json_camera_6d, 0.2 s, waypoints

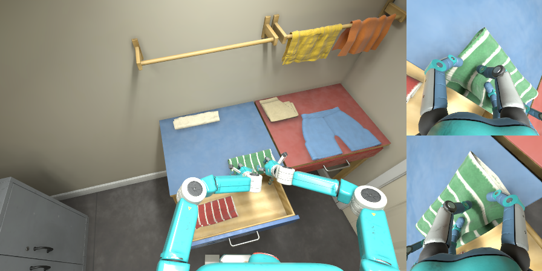R 329 156 1148, -12 -8 99, 20 98 10, 99, tips 0 -15 123, 37 0 123, 0 98 106, -36 0 124. L 190 186 1135, -11 -7 99, -20 -98 -9, 102, tips 0 15 123, 35 0 123, 0 -101 104, -37 0 123. Base. Camera 1868, -5 -56 -83
{"right": {"position": [0.329, 0.156, 1.148], "rotation": [0.973, -0.205, 0.104, 0.195, 0.976, 0.099], "gripper": 0.099, "thumb": [0.000, -0.015, 0.123], "index": [0.037, 0.000, 0.123], "middle": [0.000, 0.098, 0.106], "ring": [-0.036, 0.000, 0.124]}, "left": {"position": [0.190, 0.186, 1.135], "rotation": [-0.973, 0.207, -0.098, -0.198, -0.976, -0.091], "gripper": 0.102, "thumb": [0.000, 0.015, 0.123], "index": [0.035, 0.000, 0.123], "middle": [0.000, -0.101, 0.104], "ring": [-0.037, 0.000, 0.123]}, "base": [0.000, 0.000, 0.000]}

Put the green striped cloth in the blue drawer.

{"right": {"position": [0.325, 0.183, 1.136], "rotation": [0.972, -0.208, 0.109, 0.166, 0.936, 0.312], "gripper": 0.099, "thumb": [0.000, -0.015, 0.123], "index": [0.036, 0.000, 0.123], "middle": [0.000, 0.097, 0.107], "ring": [-0.037, 0.000, 0.124]}, "left": {"position": [0.185, 0.212, 1.122], "rotation": [-0.972, 0.209, -0.105, -0.168, -0.936, -0.309], "gripper": 0.101, "thumb": [0.000, 0.015, 0.123], "index": [0.036, 0.000, 0.123], "middle": [0.000, -0.100, 0.105], "ring": [-0.037, 0.000, 0.124]}, "base": [0.000, 0.000, 0.000]}
